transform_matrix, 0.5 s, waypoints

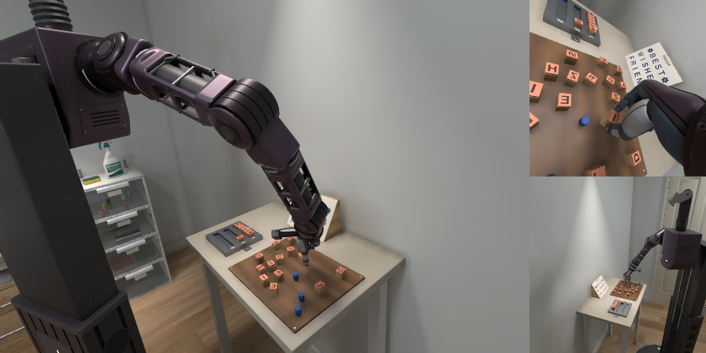R 224 -462 56, 0 0 -100, 93 38 0, 9, tips 12 23 105, 13 52 105, 6 37 55, -8 34 50, -18 33 45. Base. Camera -355 -658 491, 85 42 -30, 41 -91 -11
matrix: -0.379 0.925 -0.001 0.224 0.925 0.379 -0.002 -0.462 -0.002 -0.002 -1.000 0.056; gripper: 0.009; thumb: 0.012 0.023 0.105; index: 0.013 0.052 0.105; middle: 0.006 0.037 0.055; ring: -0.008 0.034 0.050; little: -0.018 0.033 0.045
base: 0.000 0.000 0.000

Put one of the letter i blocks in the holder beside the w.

matrix: 0.060 0.998 0.000 0.277 0.998 -0.060 0.000 -0.324 0.000 0.000 -1.000 0.062; gripper: 0.000; thumb: 0.013 0.036 0.101; index: 0.015 0.040 0.101; middle: 0.006 0.038 0.053; ring: -0.009 0.035 0.048; little: -0.018 0.035 0.043
base: 0.000 0.000 0.001
